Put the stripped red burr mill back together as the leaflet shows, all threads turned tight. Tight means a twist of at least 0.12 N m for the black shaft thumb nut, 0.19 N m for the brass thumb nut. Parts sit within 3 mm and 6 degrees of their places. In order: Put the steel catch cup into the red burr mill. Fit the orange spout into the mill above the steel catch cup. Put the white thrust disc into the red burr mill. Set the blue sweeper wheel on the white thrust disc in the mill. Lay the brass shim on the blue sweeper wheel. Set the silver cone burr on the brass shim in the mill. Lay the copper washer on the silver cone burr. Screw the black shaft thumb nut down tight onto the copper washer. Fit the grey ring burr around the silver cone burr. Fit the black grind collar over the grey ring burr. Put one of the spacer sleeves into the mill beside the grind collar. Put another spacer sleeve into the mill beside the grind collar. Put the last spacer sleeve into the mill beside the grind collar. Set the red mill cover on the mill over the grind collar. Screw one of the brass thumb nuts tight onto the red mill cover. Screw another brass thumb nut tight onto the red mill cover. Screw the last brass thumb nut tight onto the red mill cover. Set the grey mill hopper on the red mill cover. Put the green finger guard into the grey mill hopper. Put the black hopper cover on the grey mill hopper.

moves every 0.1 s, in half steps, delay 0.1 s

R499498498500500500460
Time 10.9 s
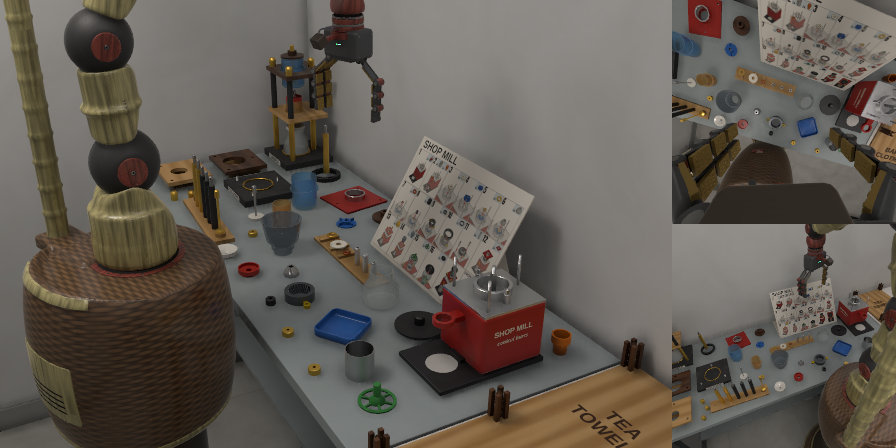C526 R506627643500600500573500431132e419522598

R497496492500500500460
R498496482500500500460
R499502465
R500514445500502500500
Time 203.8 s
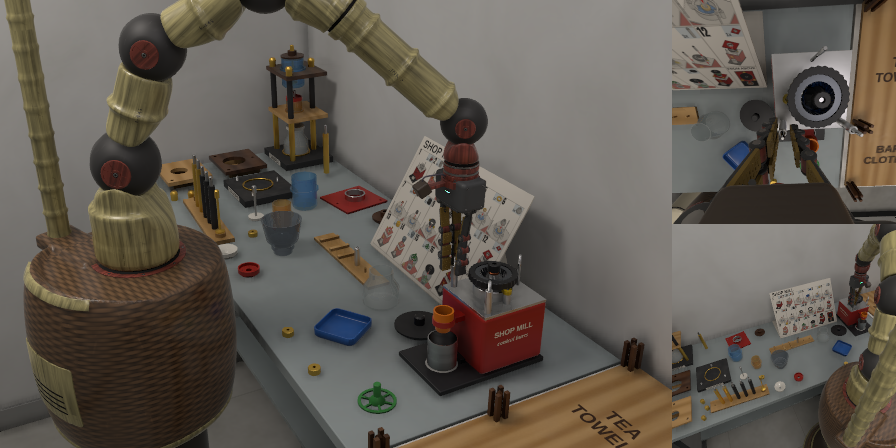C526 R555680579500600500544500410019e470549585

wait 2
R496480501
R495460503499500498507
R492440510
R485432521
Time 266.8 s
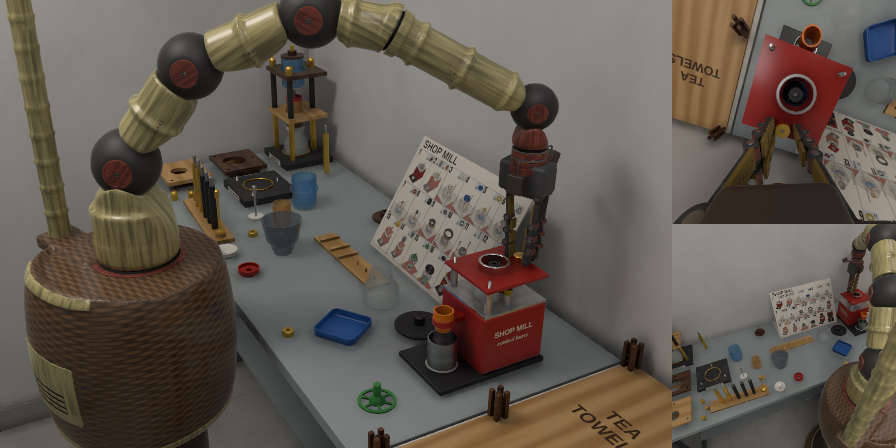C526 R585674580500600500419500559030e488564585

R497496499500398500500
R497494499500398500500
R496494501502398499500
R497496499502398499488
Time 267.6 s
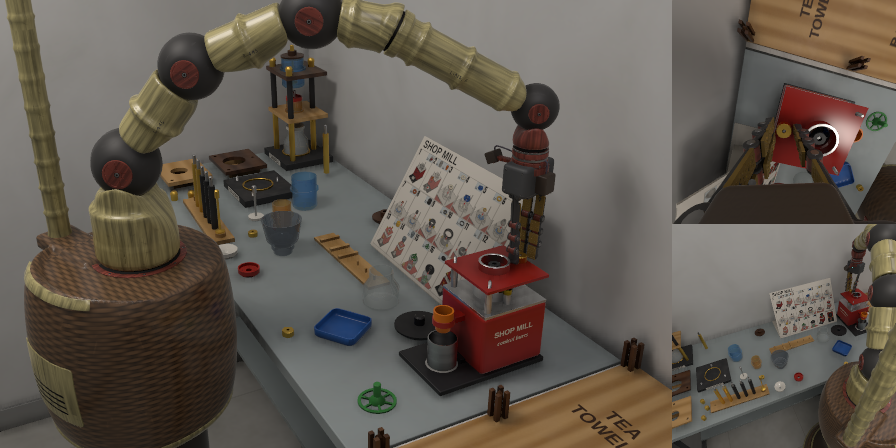C526 R585674580500600500432500427028e488564585

hold
hold
R497496499499500498492
hold
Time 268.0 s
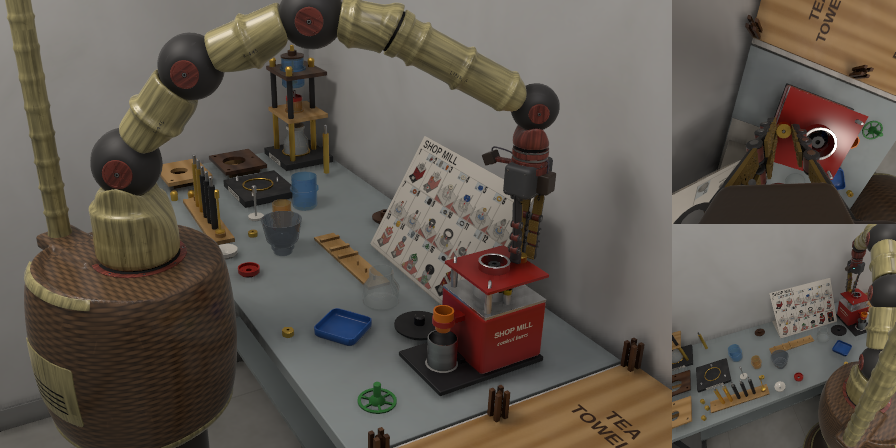C526 R585674580499600500435499424024e488564585

hold
hold
hold
R496496501500540500490
R496496501500578500500
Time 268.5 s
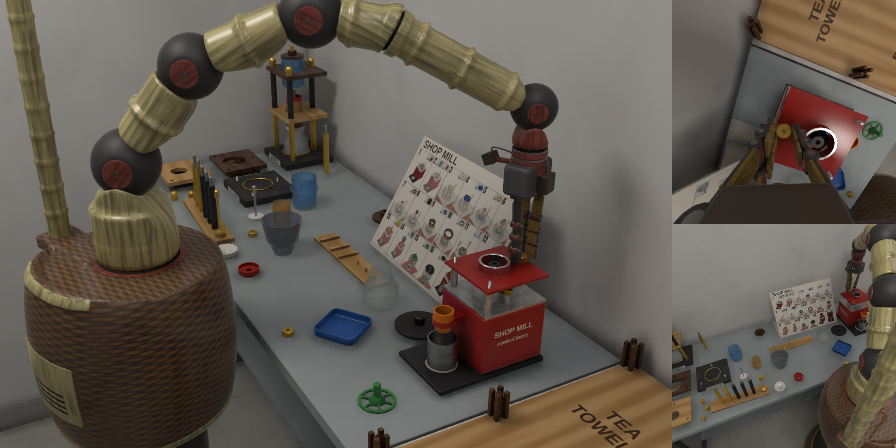C526 R585674580500600499433499426023e488564585

R496496501500590500500
R496496501500582500500
R496496501500572500500
R496496501500560500500
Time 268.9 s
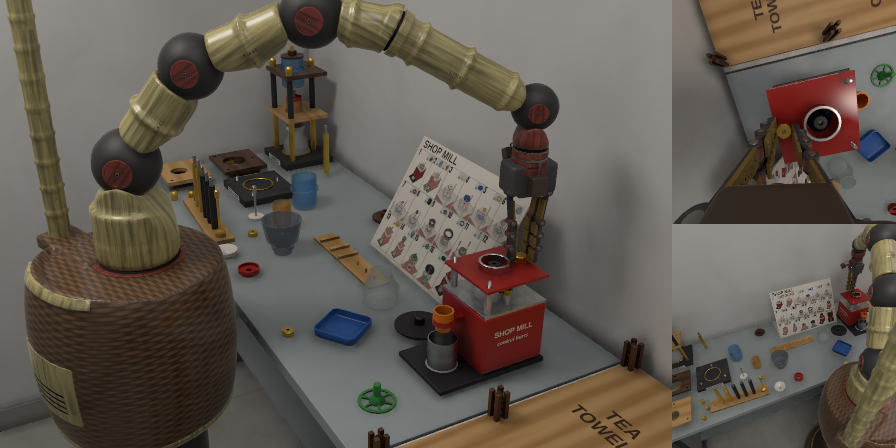C526 R585674580500600500402500478024e488564585

R496496501500546500500
R494496499500532500500
R496496501500518500500
hold
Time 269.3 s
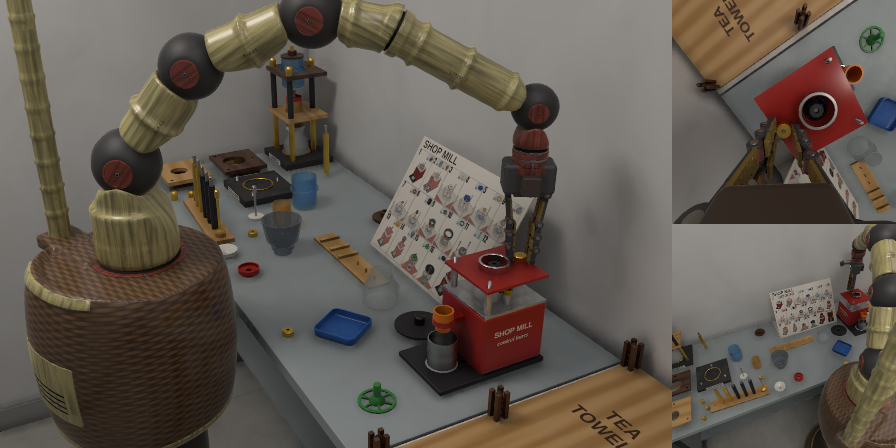C526 R585674580500600500400500506023e488564585

hold
R494496499500510500500
R494496499500518500500
R494496499500520500500
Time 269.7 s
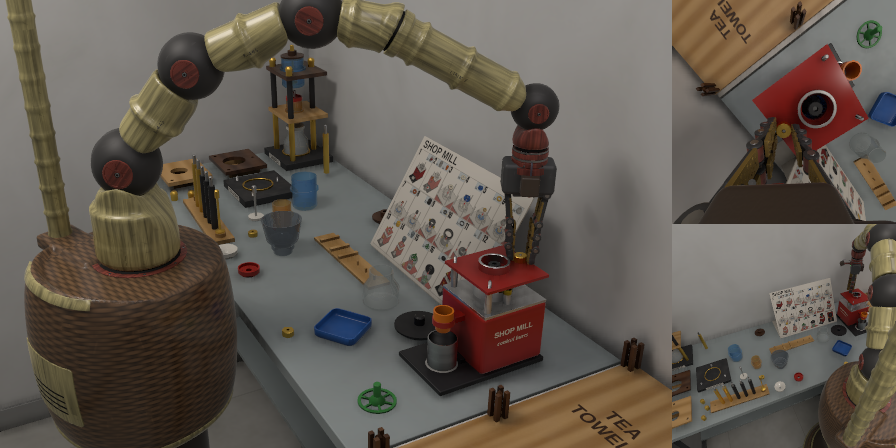C526 R585674580500600500401500511023e488564585

R494496499500518500500
hold
hold
hold
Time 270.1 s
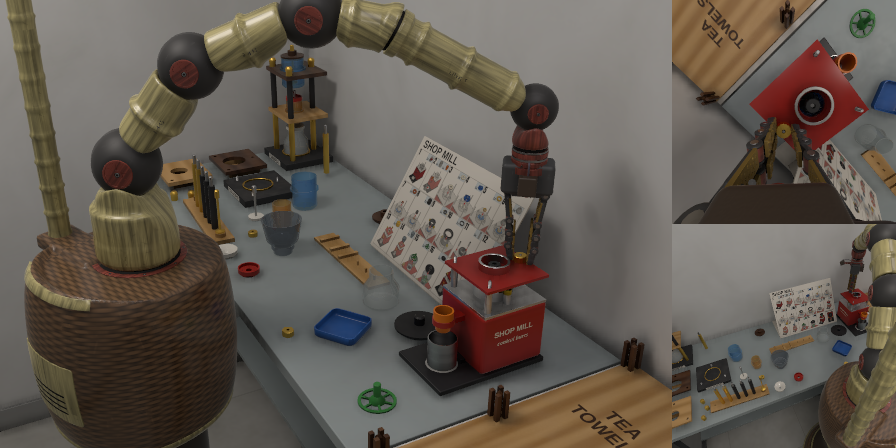C526 R585674580500600500403500522023e488564585

R496496501500508500500
R496496501500514500500
R496496501500514500500
R496496501500512500500
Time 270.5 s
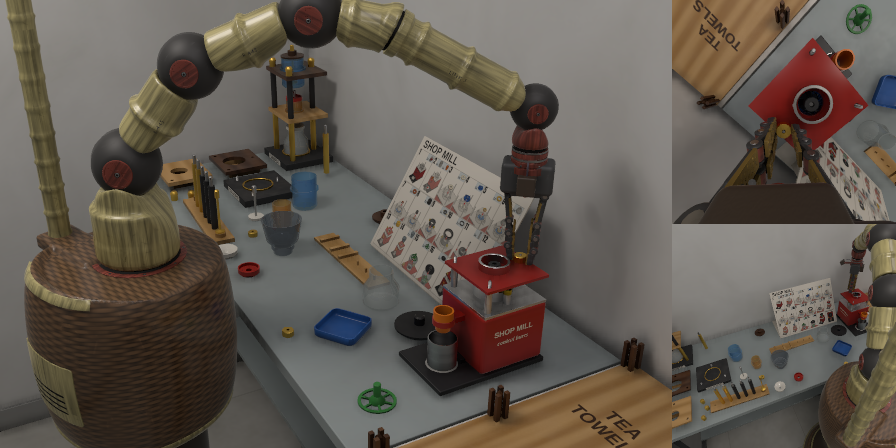C526 R585674580500600500404500528023e488564585

hold
hold
R496496501500508500500
R496496501500514500500
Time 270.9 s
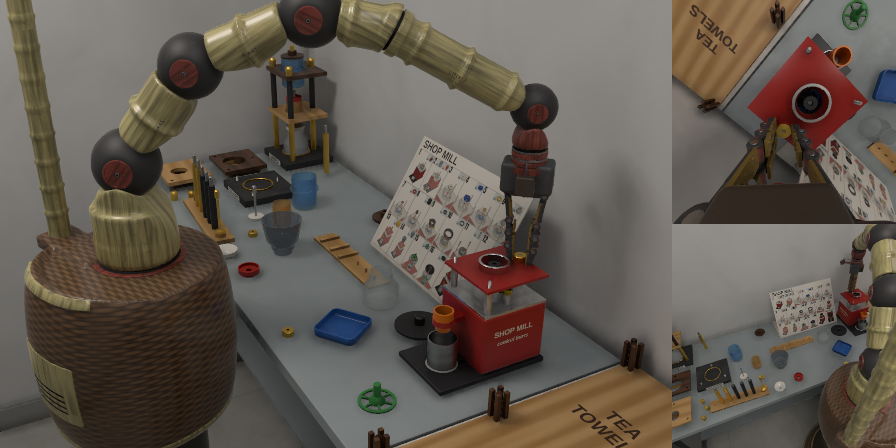C526 R585674580500600500405500532023e488564585

R496496501500516500500
R496496501500514500500
hold
hold
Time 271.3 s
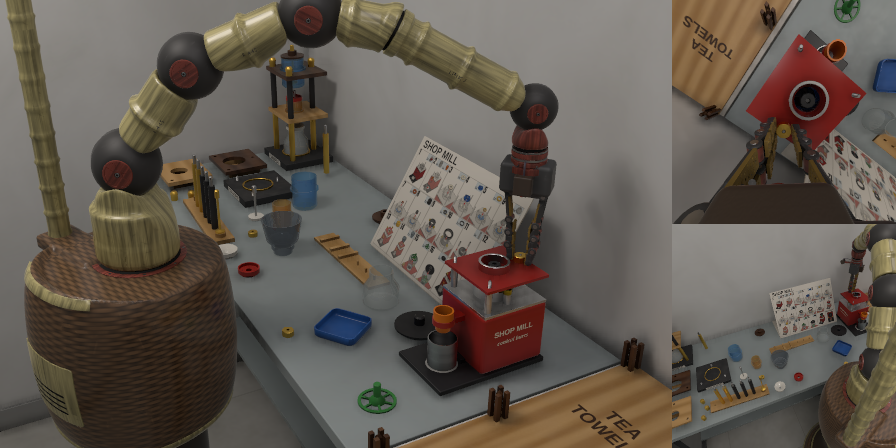C526 R585674580500600500409500541023e488564585

R496496501501508502500
R496496501501514502500
R494496499500514500500
R494496499500512500500
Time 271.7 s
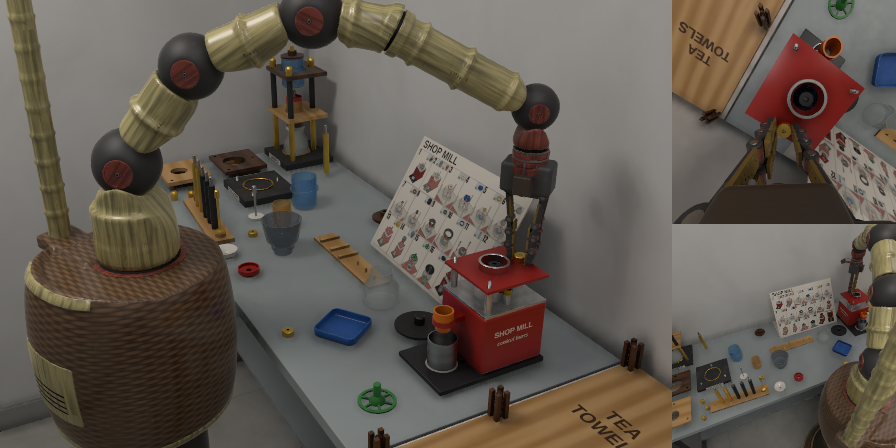C526 R586674580500600500412500547023e488564585

R496496501500508500500
hold
hold
R497496499500534500500
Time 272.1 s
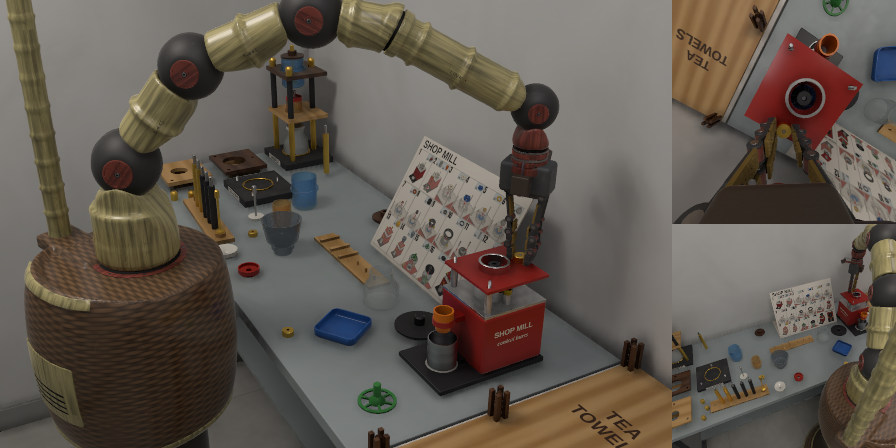C526 R585674580500600500414500550023e488564585

R497496499500562500500
R497496499500548500500
R496496498500520500500
hold
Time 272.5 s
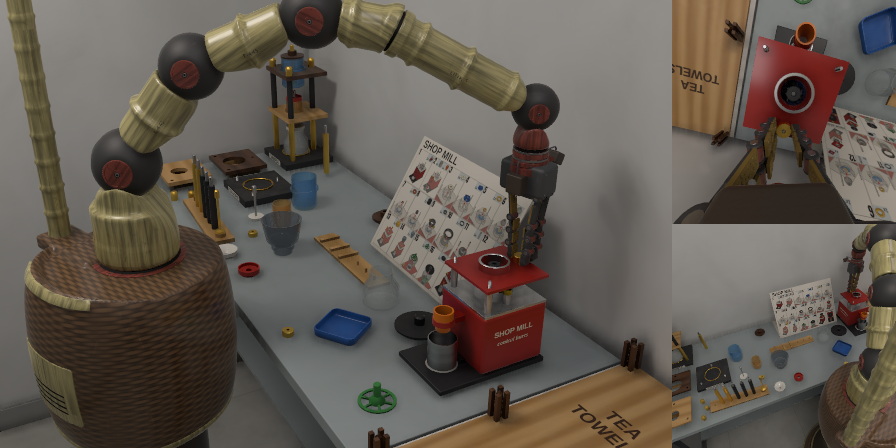C526 R586674580500600500431500573023e488564585

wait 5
R499496498
hold
hold
R499496498500500500510
R499496498500500500507
hold
hold
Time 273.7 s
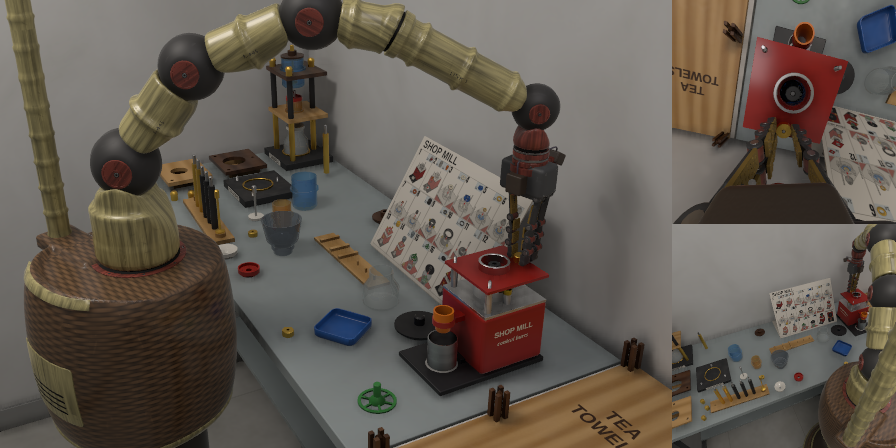C526 R586674580499600500432500574023e489565585

hold
hold
R496494501
hold
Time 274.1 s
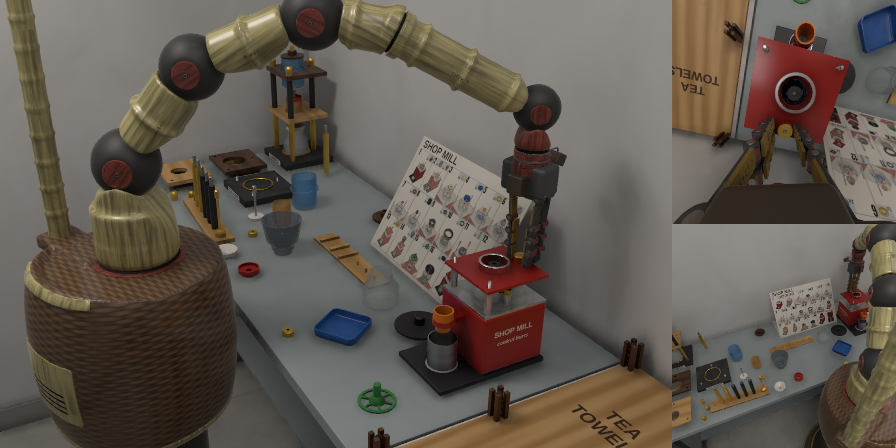C526 R586674579499600500433500574030e489565585

hold
hold
hold
R494484499
R488468500499498498508
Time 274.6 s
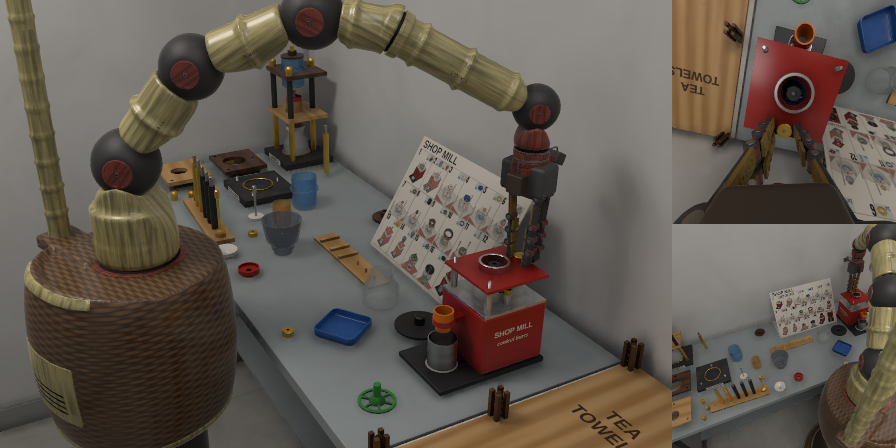C526 R586674580499600500433500574030e489564585

R471454502499492498500
R449452507500484500500
R426458508500470500500
R408472510500458500500
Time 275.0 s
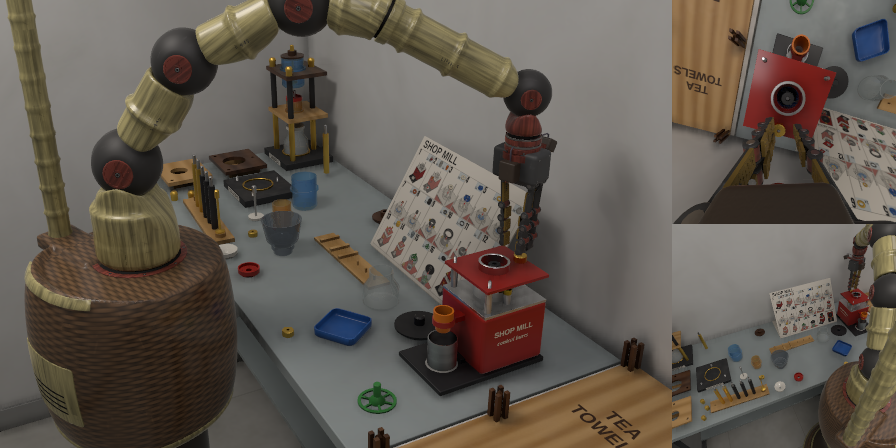C526 R581667580500600500428500570031e482557586

R397488510501446502500
R392498511501438502500
R391508512499434503500
R391514512499432503500
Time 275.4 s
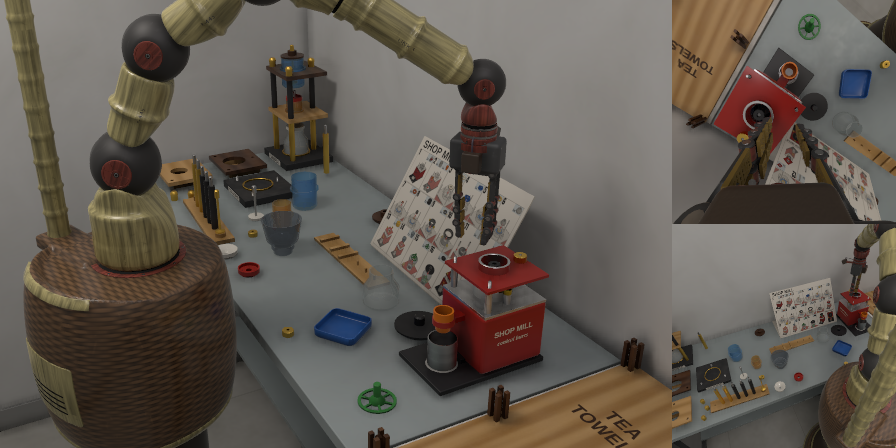C526 R560664582501600500408501538038e467545587

R391518512499430503500
R392520511501432502500
R392524511501432502500
R392528511501432502500
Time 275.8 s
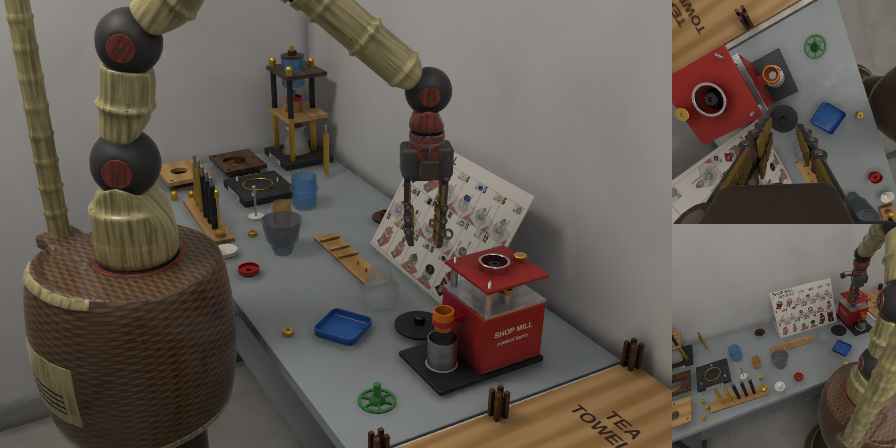C526 R540667585500600499400500495038e452537588

R395532511499432503500
R397536510498432501500
R399540511500432500500
R399542511501432502500
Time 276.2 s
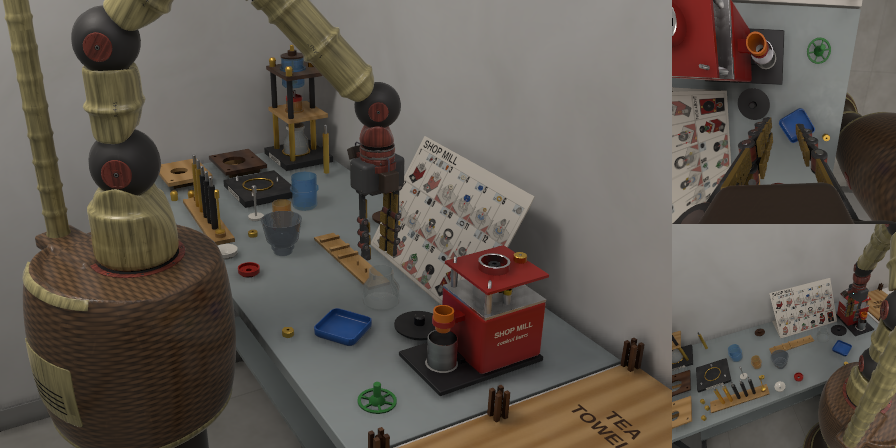C526 R516676587501600499418500442038e440534589

R399546511499432503500
R403550508501432502500
R407556508501432502500
R412562507500434500500
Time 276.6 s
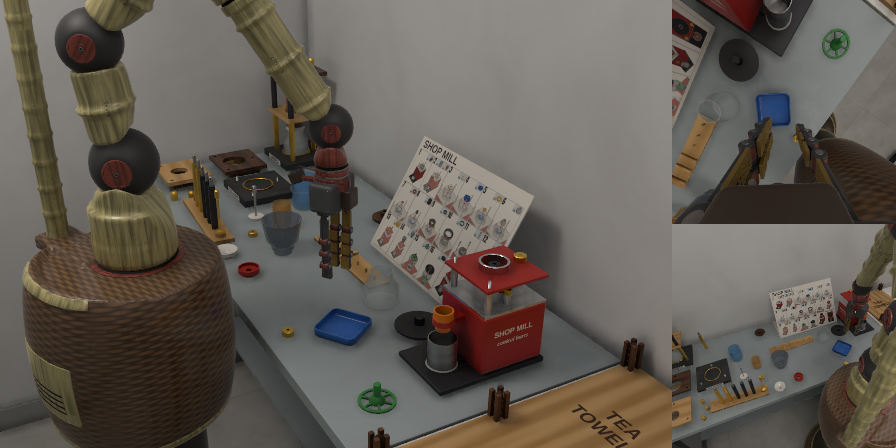C526 R497685590500600499451500413038e432533590

R422570508500440500500
R432574509500448500500
R448572505500464500500
R463564502500476500500
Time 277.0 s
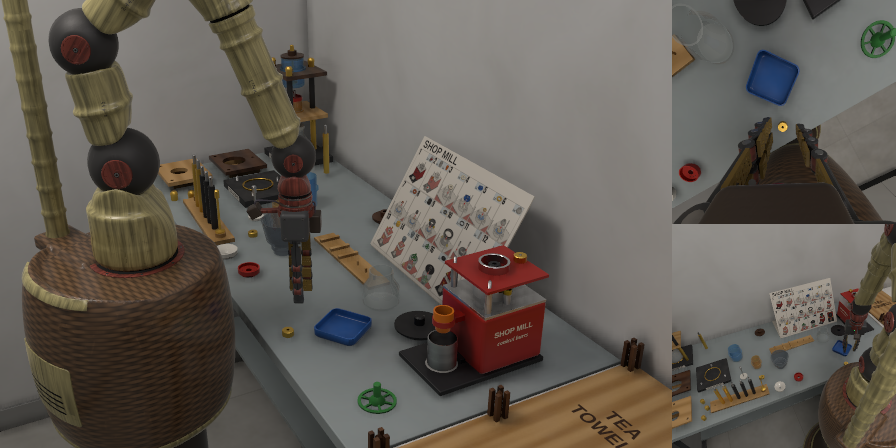C526 R480699592501600500495500400038e435537591

R481546500500488500500
R490528499
hold
R496500498500500500500
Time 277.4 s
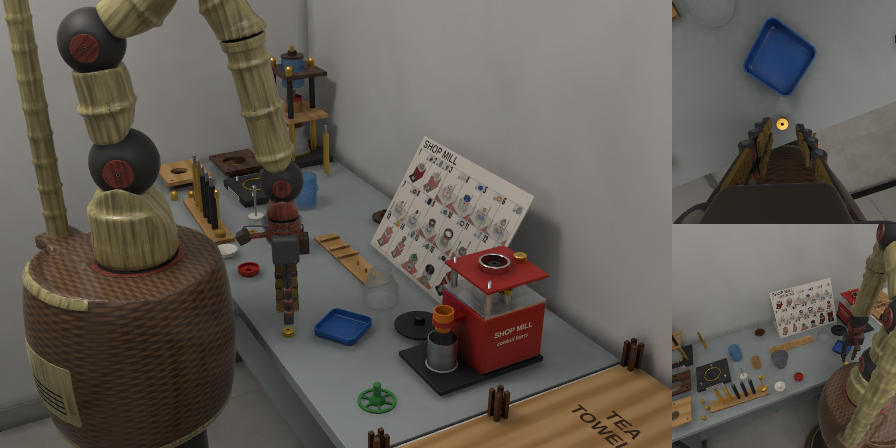C526 R474712592500600499510499401038e443543591

R497498499
hold
hold
hold
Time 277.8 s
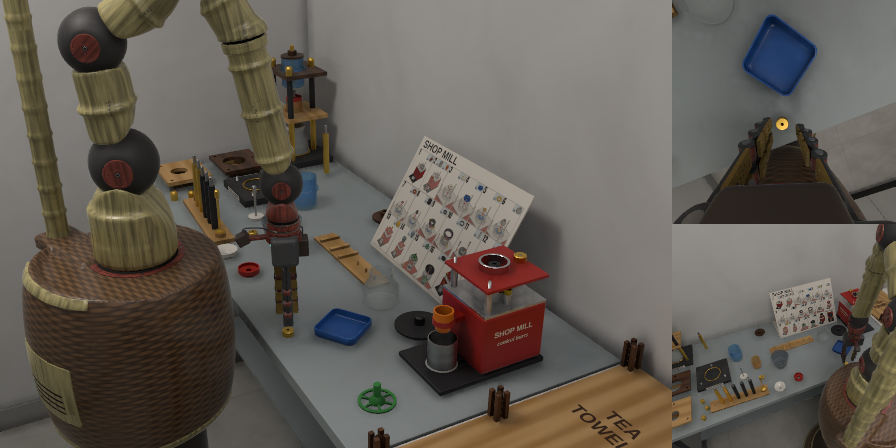C526 R473713592500600499510499401038e443544591

hold
hold
R497516502
R496534505
R497538502
